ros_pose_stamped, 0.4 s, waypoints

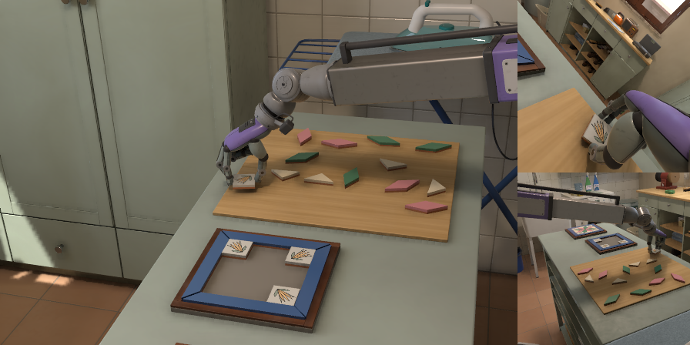R 885 -19 35, 0 0 -100, 93 37 0, 43, tips 15 16 122, 24 74 123, 7 74 123, -8 28 68, -17 30 59. Base. Camera 285 1260 814, 35 -80 -48, -92 -38 -4
pose: {position: {x: 0.8849, y: -0.0187, z: 0.0352}, orientation: {x: 0.561, y: 0.828, z: 0.001, w: 0.001}}
gripper: {position: 0.0428}
thumb: {thumb_x: 0.0149, thumb_y: 0.0161, thumb_z: 0.1221}
index: {index_x: 0.0238, index_y: 0.0739, index_z: 0.1232}
middle: {middle_x: 0.0068, middle_y: 0.0738, middle_z: 0.1231}
ring: {ring_x: -0.0082, ring_y: 0.0283, ring_z: 0.0681}
little: {little_x: -0.0166, little_y: 0.0300, little_z: 0.0587}
base: {forward: 0.0000, left: 0.0000, turn_left: 0.000}

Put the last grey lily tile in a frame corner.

pose: {position: {x: 0.8691, y: 0.0358, z: 0.0585}, orientation: {x: 0.576, y: 0.817, z: 0.008, w: 0.009}}
gripper: {position: 0.0279}
thumb: {thumb_x: 0.0160, thumb_y: 0.0261, thumb_z: 0.1201}
index: {index_x: 0.0238, index_y: 0.0688, index_z: 0.1223}
middle: {middle_x: 0.0065, middle_y: 0.0678, middle_z: 0.1221}
ring: {ring_x: -0.0082, ring_y: 0.0283, ring_z: 0.0641}
little: {little_x: -0.0166, little_y: 0.0310, little_z: 0.0577}
base: {forward: 0.0000, left: 0.0002, turn_left: 0.000}
